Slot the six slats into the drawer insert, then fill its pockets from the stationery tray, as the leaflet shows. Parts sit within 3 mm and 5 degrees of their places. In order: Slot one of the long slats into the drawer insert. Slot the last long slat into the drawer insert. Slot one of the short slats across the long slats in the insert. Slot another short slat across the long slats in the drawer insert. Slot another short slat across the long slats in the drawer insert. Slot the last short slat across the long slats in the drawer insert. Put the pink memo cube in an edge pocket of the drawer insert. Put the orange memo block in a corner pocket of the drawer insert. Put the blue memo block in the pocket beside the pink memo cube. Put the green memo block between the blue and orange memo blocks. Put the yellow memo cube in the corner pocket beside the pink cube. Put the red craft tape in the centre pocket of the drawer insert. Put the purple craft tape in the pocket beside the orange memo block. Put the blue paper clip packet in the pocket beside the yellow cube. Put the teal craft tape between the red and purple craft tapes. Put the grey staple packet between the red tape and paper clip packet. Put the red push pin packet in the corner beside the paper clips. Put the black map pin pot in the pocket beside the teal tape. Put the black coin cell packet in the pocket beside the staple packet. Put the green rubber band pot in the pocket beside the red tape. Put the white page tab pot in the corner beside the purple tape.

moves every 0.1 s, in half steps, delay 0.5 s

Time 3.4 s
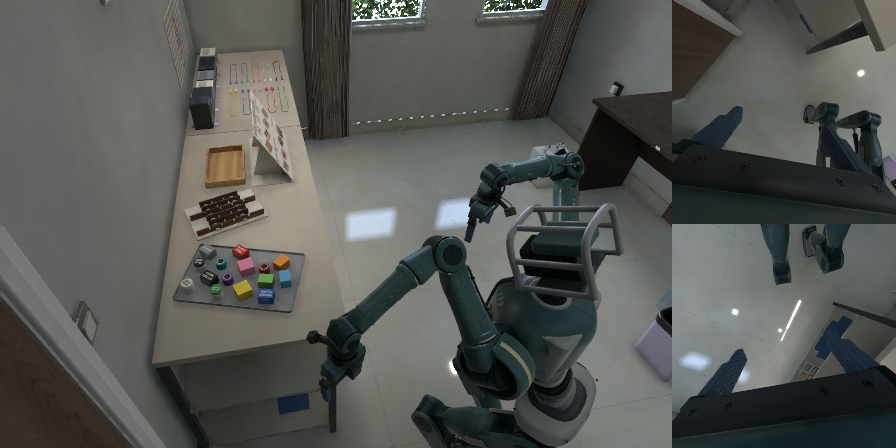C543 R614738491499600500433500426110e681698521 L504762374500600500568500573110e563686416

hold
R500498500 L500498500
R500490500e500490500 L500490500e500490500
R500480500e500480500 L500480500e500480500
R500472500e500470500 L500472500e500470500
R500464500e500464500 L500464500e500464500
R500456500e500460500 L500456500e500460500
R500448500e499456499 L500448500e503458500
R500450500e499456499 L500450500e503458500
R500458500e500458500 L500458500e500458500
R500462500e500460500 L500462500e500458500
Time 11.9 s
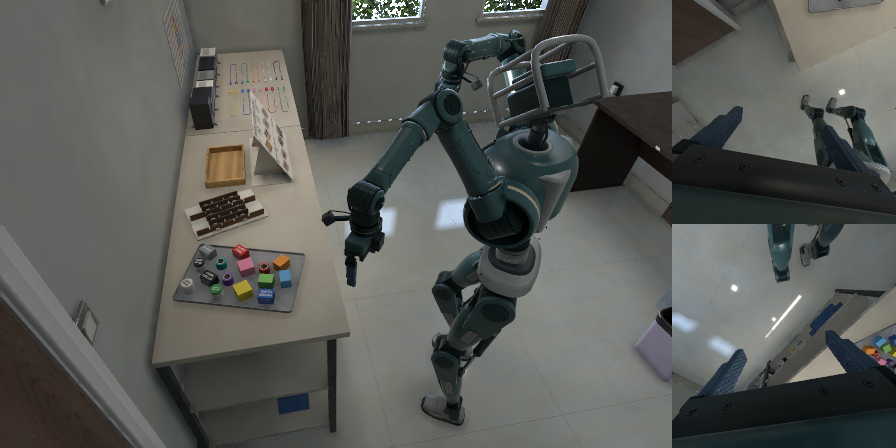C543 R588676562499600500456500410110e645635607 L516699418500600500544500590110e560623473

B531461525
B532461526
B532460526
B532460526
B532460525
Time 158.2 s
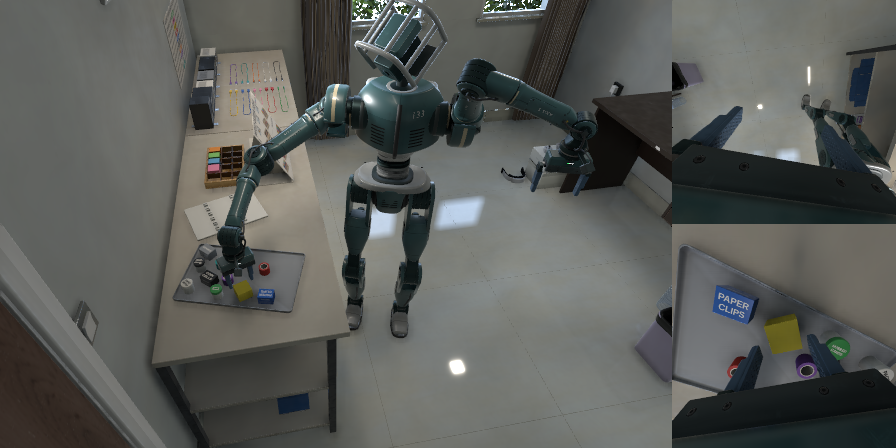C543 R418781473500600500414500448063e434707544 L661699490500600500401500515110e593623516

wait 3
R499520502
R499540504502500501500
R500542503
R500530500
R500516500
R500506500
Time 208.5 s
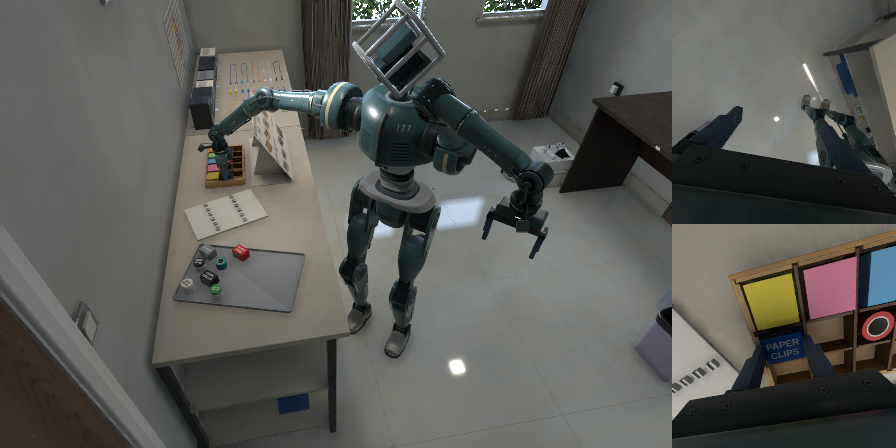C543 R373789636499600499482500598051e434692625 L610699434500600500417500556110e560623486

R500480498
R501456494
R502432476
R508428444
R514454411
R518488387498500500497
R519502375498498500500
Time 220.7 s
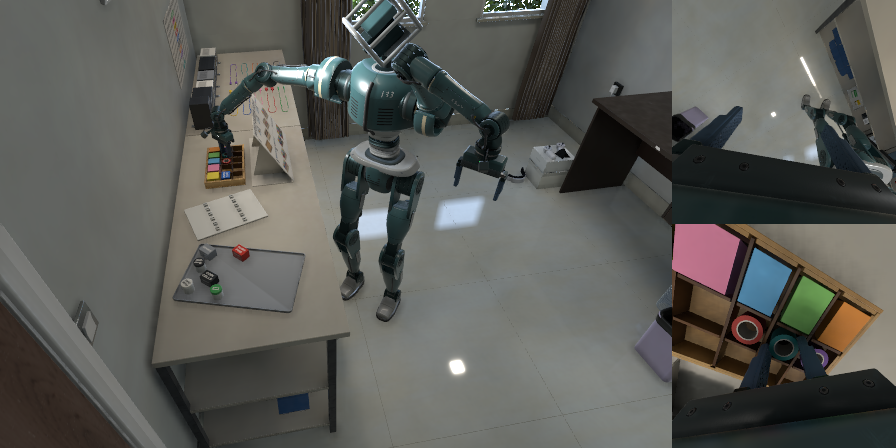C543 R365790678500600500423500564039e426691681 L603699491500600500417500556110e552623543

R500490500
R500488500
hold
hold
hold
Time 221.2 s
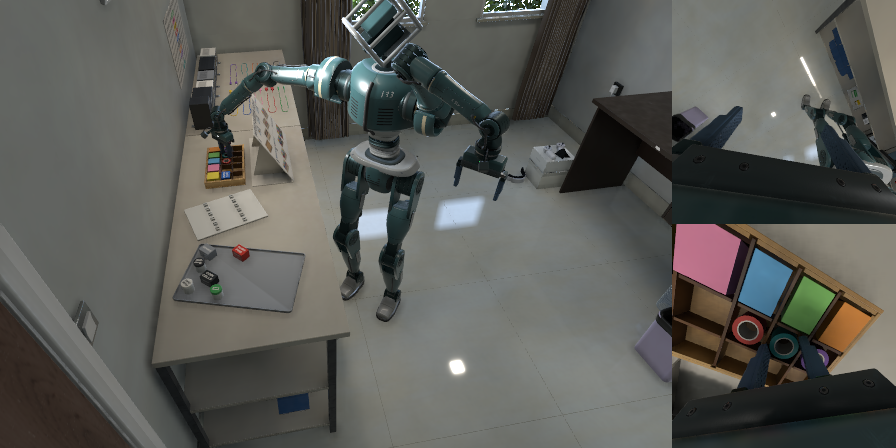C543 R365790678500600500423500564042e426691681 L603699491500600500417500556110e552623543

R499476498500498500500
R499454489500488500504
R496458458498456500500
R494476424498422500508
R492490409500408500500
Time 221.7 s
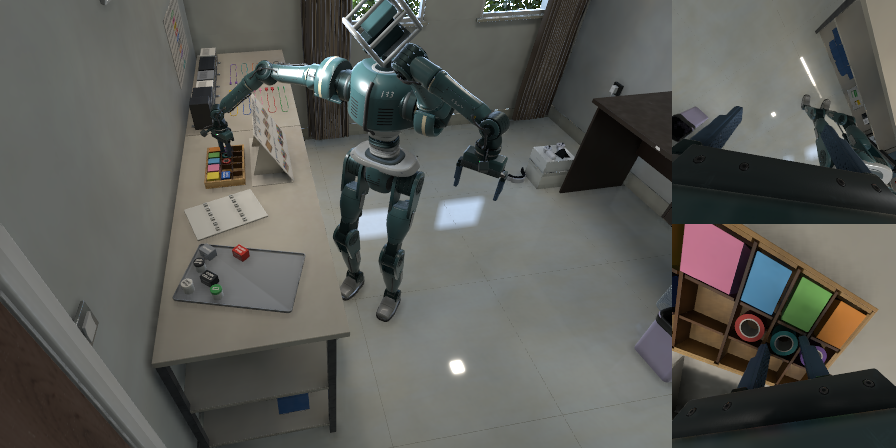C543 R365788678500600500423500564042e426689682 L603699491500600500417500556110e552623543

R490498407500404500500
R492502407500404500500
R492502416500410500500
R495508439500436500500
R496514466500466500500
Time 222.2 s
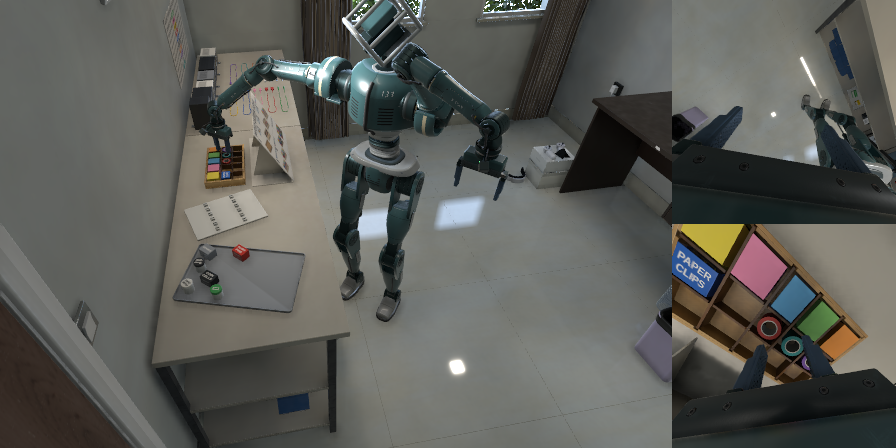C543 R364780670500600499407500536050e427685683 L603699491500600500417500556110e552623543

R500512485500486500500
R499504498500496500500
hold
hold
B501501501
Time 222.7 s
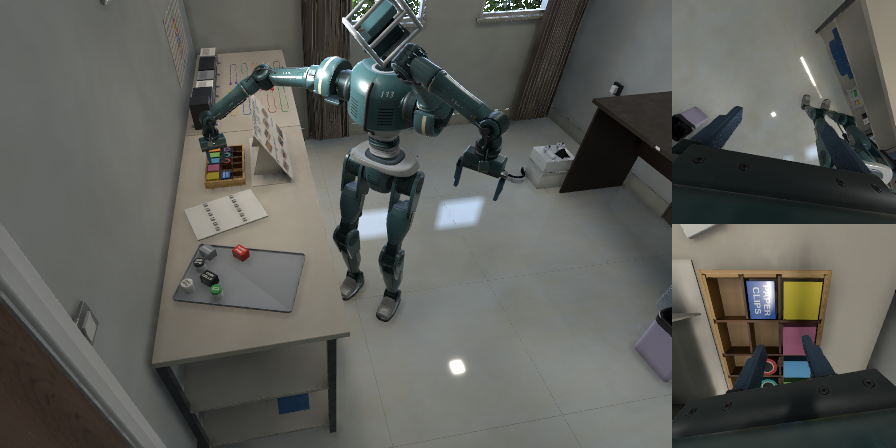C543 R362780647500600500410500457050e424692676 L603699491500600500417500556110e552623543

B505503508
B513508522
B522515538
B531521552
B536525561
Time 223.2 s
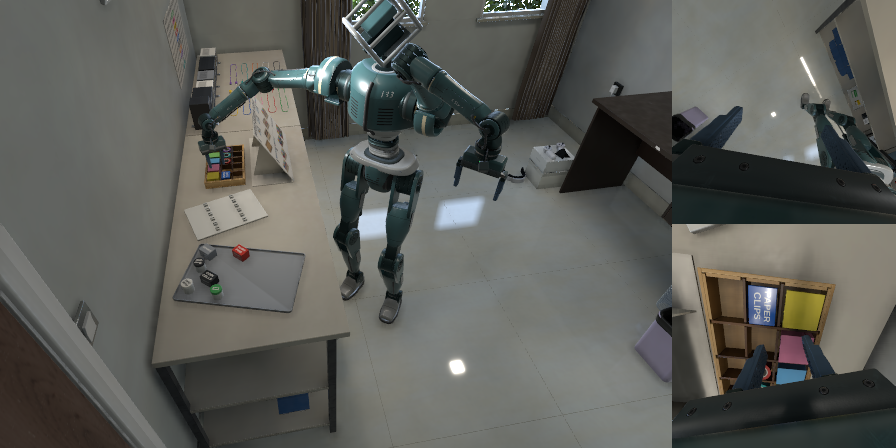C543 R362781645500600500413500451050e423694674 L603699491500600500417500556110e552623543

B539528566
B540529569
B539528568
B535525561
R501500503 B530521552
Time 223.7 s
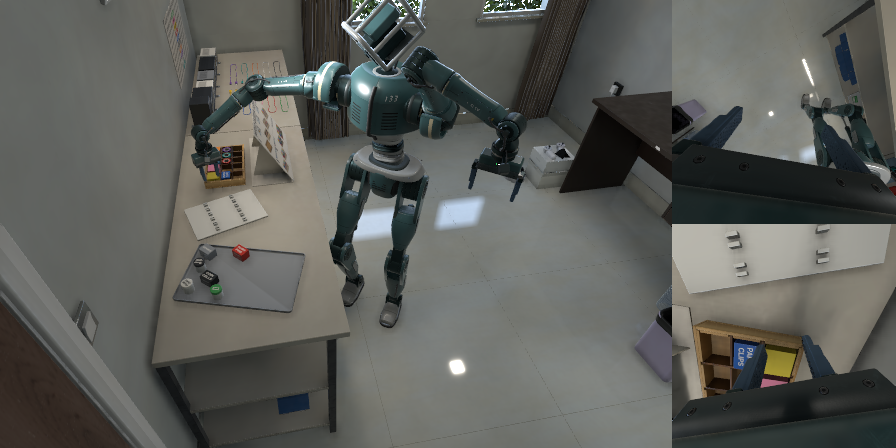C543 R361782615500600499419500442050e419694650 L617699487500600500411500546110e561623533

B522515539
B514509525
hold
hold
hold
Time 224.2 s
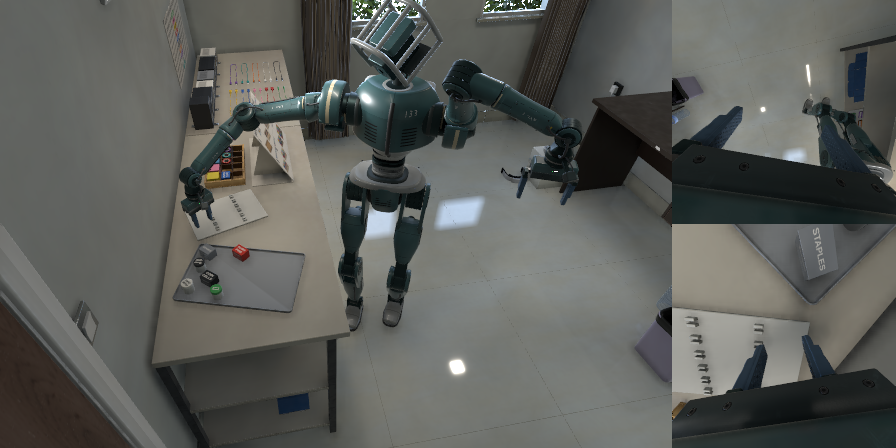C543 R371781542500600500436500423050e418694591 L651699482500600500403499523110e585623513

hold
hold
hold
hold
hold
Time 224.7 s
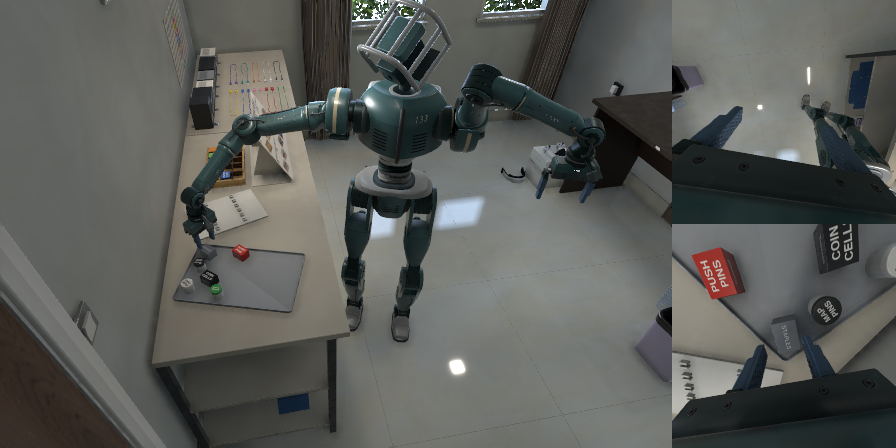C543 R378781520500600500442500418050e421694572 L662699483499600500401499515110e594623508

hold
hold
hold
hold
hold
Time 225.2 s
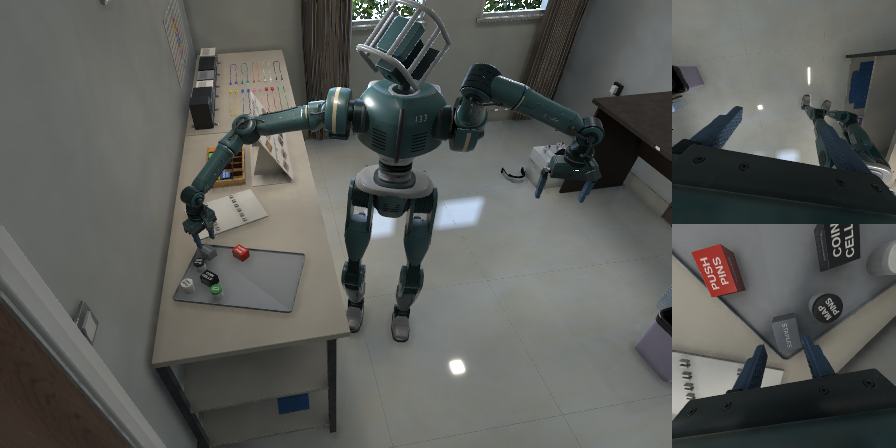C543 R378782521500600500442500418050e421694573 L662699483500600500401500515110e594623509

hold
R498520496
R496540492499500502500
R498544493
R500534497
R500518500
R499506502
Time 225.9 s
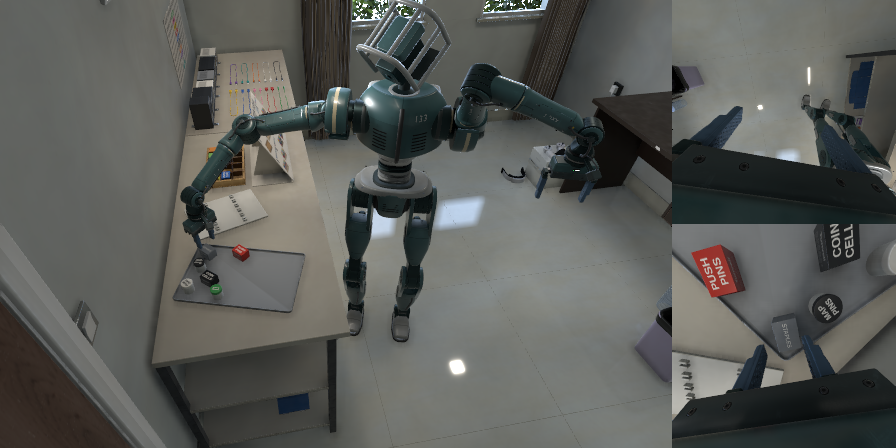C543 R378782520500600500442500418050e421694572 L662699483500600500401500515110e594623508

hold
hold
R501500498500500500460
R500500500500500500460
R500500500500500500460
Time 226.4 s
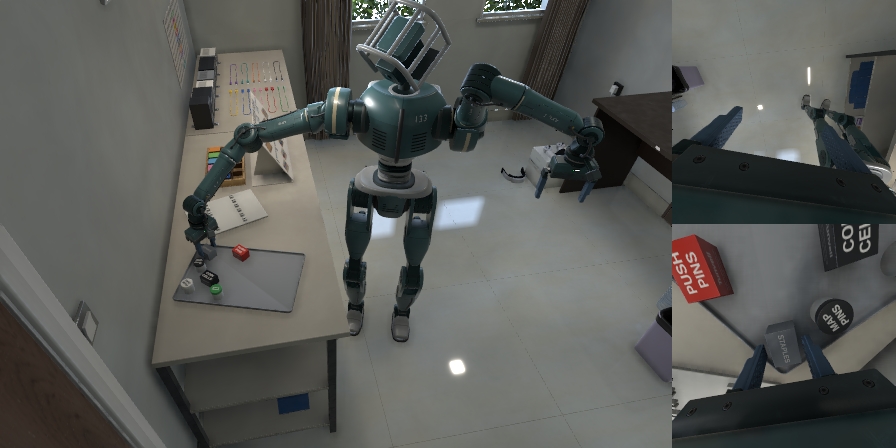C543 R378790519499600499442499419050e423699568 L662699483500600500401500515110e594623508

R500500500500500500462
hold
hold
hold
hold
R500482500
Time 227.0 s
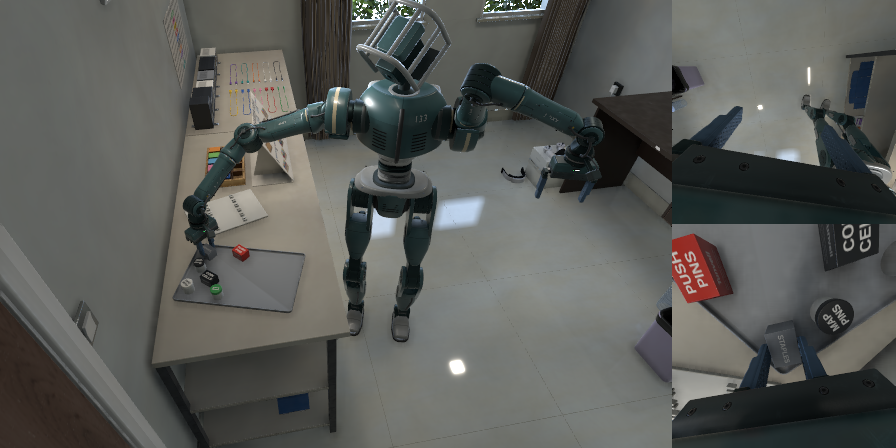C543 R378791519499600499442499419038e423700568 L662699483500600500401500515110e594623508

R500462500
R499442502
R499432504500502500500
R493432531500510500500
R489444564500518500500
R485468591498526499500
R481490606500530497500
R479498612501530498500
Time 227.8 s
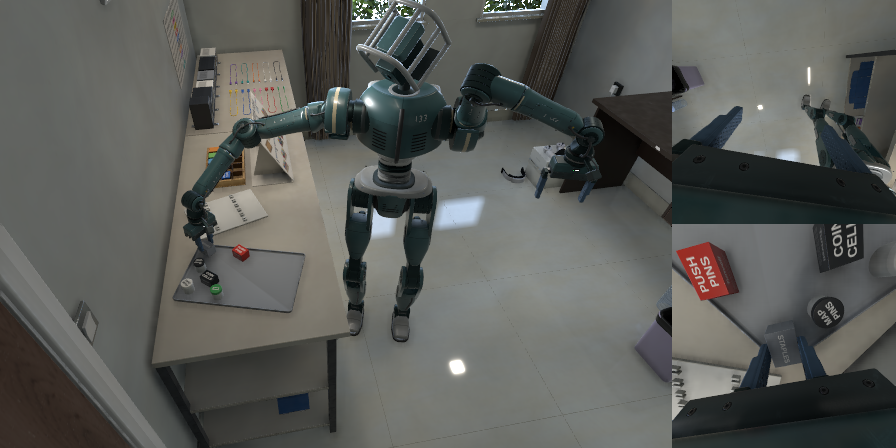C543 R378783519499600499442499418037e421695571 L662699483500600500401500515110e594623508

R480500610501530498500
R482500601501528498500
R484500585502524501500
R490508556502516501500
R496514527
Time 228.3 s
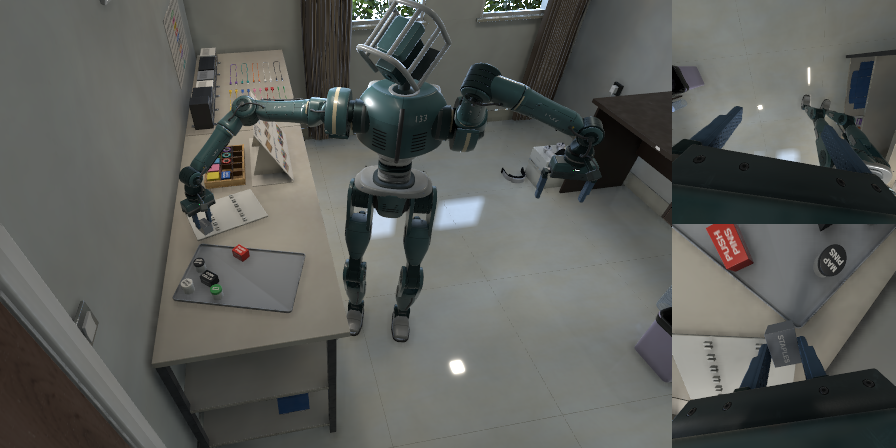C543 R374772538499600499428499431037e421681585 L662699483500600500401500515110e594623508

R498512509501502498500
R499504502
hold
hold
B498499496
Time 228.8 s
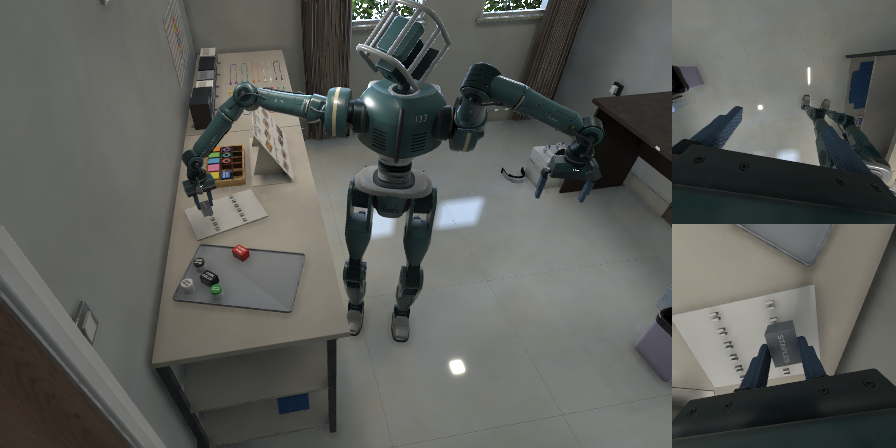C543 R370773562499600500414499449037e422673591 L662699483500600500401500515110e594623508

B493496484
B487492467
B480489452
B476487441
B473485435
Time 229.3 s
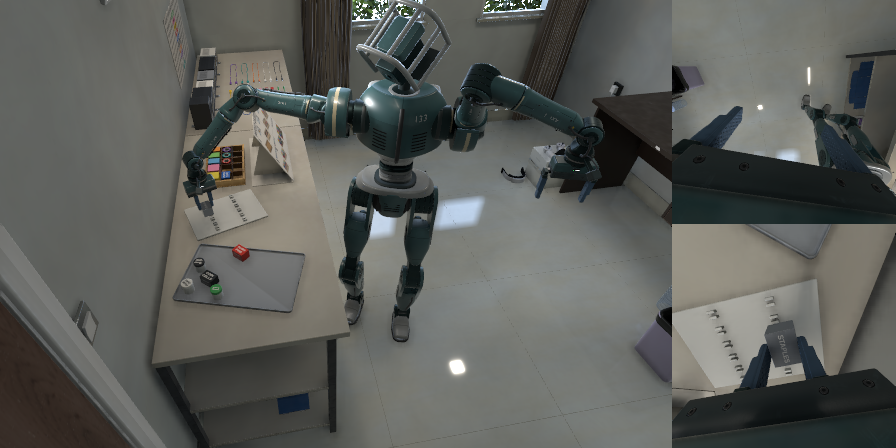C543 R370774563500600500414500450037e422674591 L662699483500600500401500515110e594623508

B473485435
B474487439
B478489448
B485492462
B492495478
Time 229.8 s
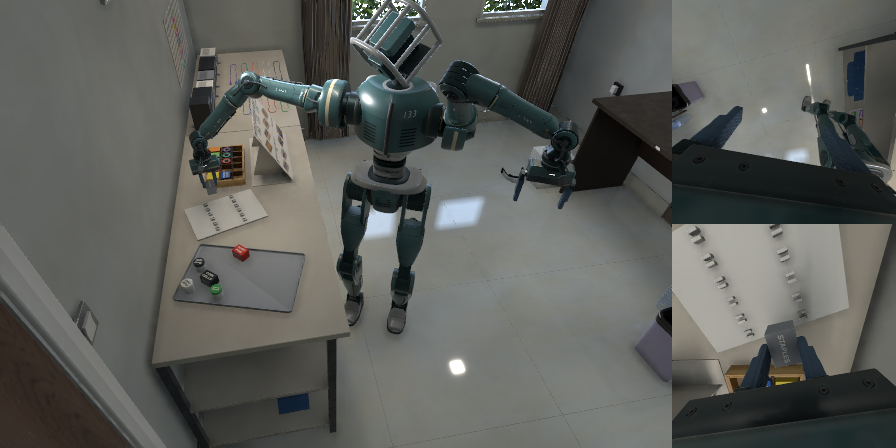C543 R366774604500600500407500464037e422674618 L641699478500600500405500531110e581623513

hold
hold
hold
hold
hold
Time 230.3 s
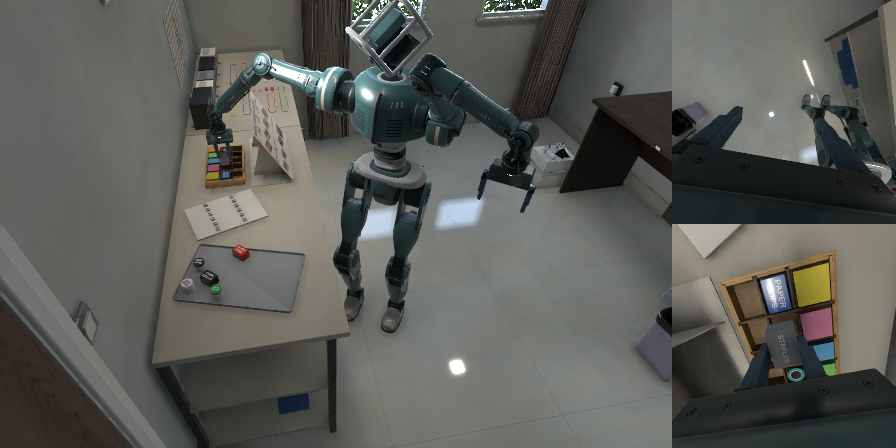C543 R371774653500600500401500483037e429674659 L616699476500600500413500549110e562623523

hold
hold
hold
hold
hold
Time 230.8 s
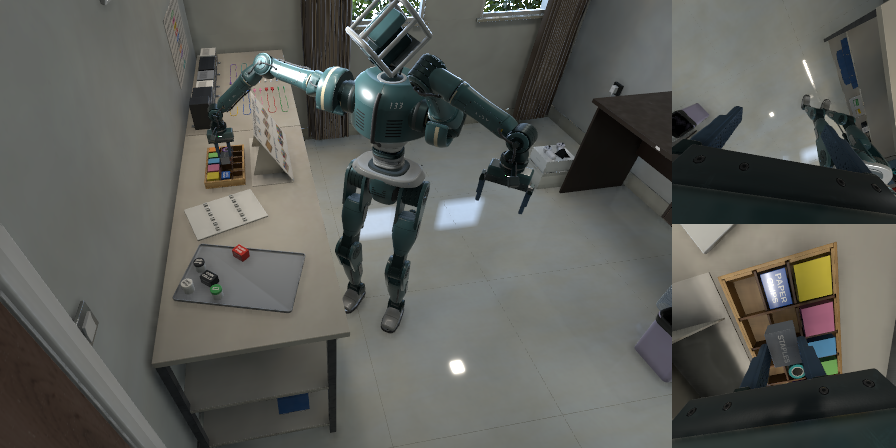C543 R371774653500600500401500483037e430674661 L616699476500600500413500549110e561623523

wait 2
R498516493497498501500
R496534488
R497544491499498502500
R499542497
R502534501
R504528499
R502526501
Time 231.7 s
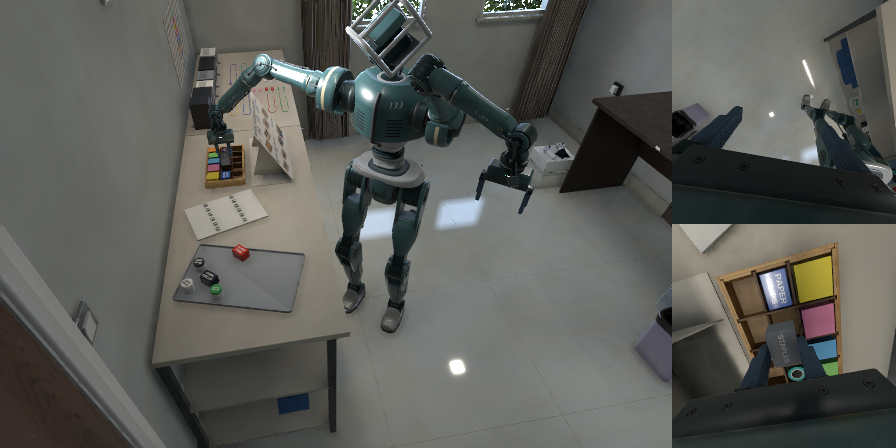C543 R371777652500600499402499483037e429675661 L616699476500600500413500549110e561623523

R500524500
R500512500
hold
hold
hold
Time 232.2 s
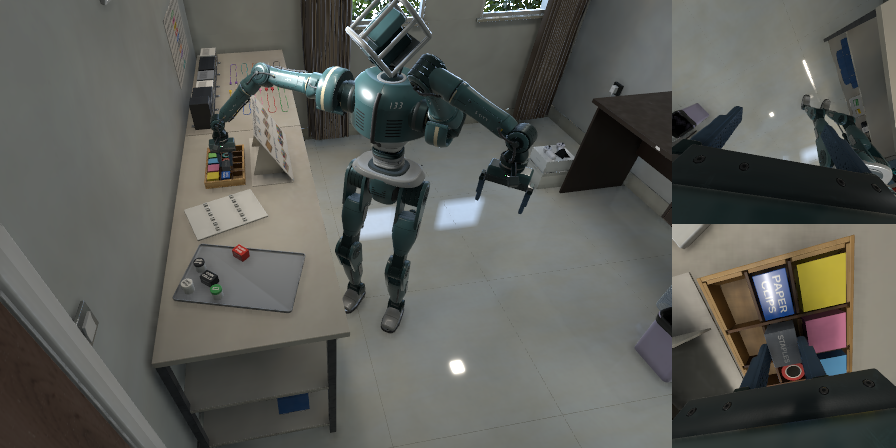C543 R371787651499600499402499482037e427681657 L616699476500600500413500549110e561623523

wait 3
R498502499
R498504499
hold
R500502500500500500510
R500502500500500500503
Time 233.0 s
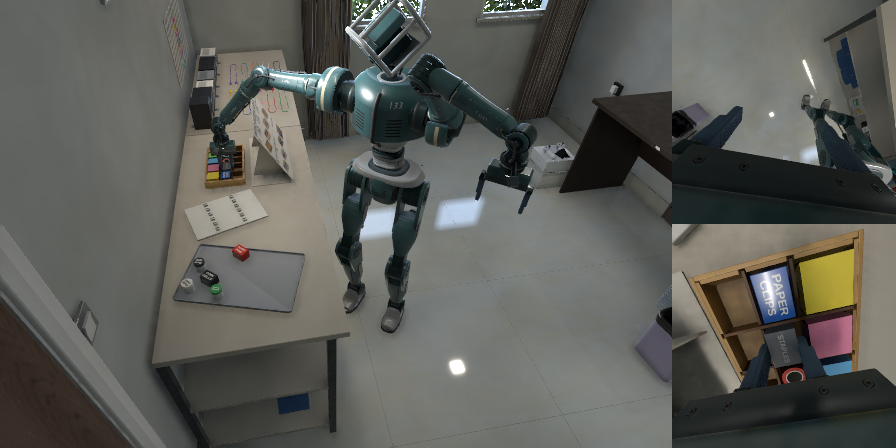C543 R371789651499600499402499482037e427684656 L616699476500600500413500549110e561623523

hold
R496502499
R494500498
R494500498
R496498499
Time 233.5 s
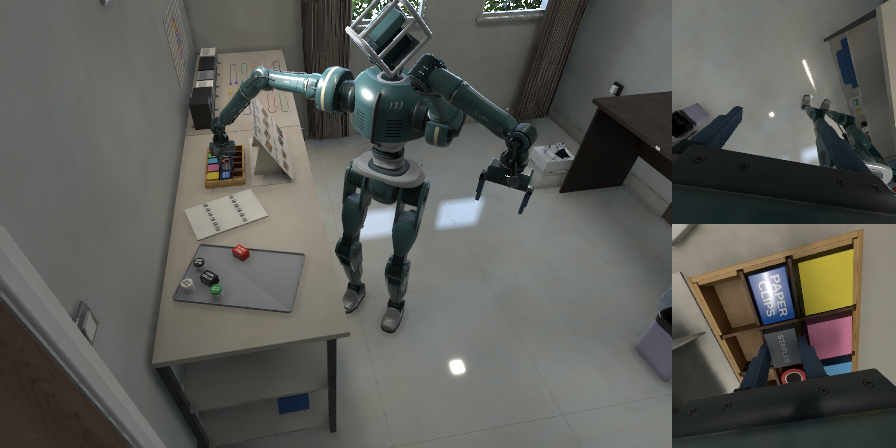C543 R370790651499600499402499482042e426685656 L616699476500600500413500549110e561623523

R498490499
R500486500
R502490501
hold
hold
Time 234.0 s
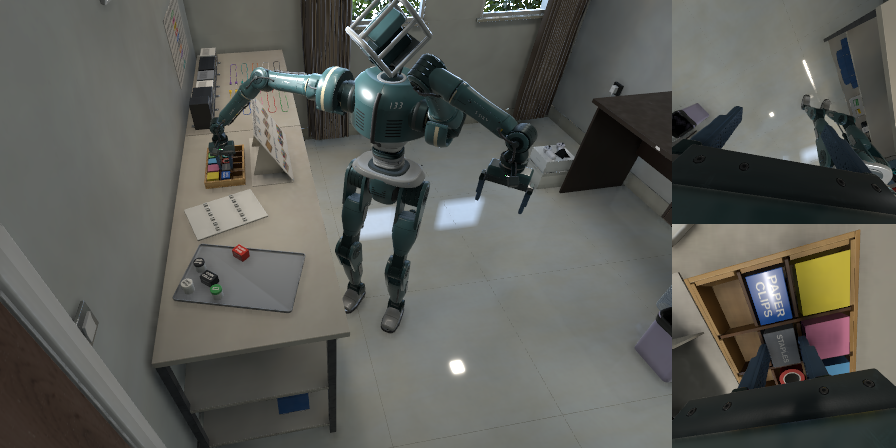C543 R370790651499600499402499482040e426685655 L616699476500600500413500549110e561623523

hold
R500478500
R501456496
R508440471498504499500
R518438441498510499505
R525460412500516500500
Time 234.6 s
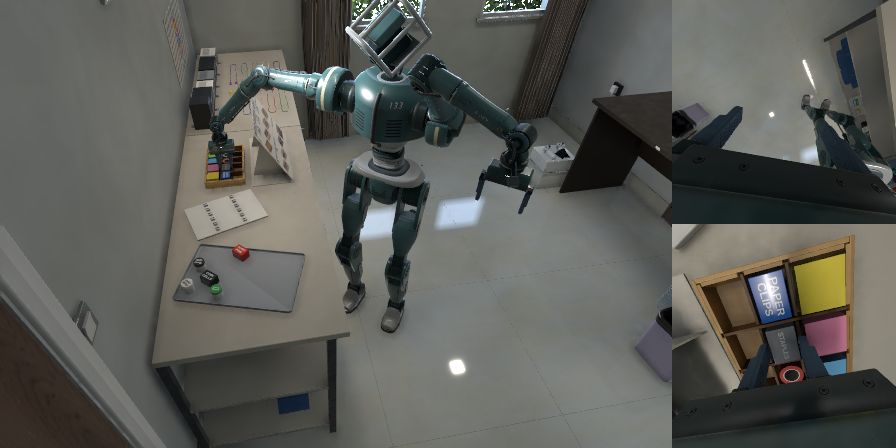C543 R370788651499600499402499482040e427683656 L616699476500600500413500549110e561623523

R532490393500520500507
R533502382500520500500
R534502381500520500504
R535502383498522499500
R535502383498522499503
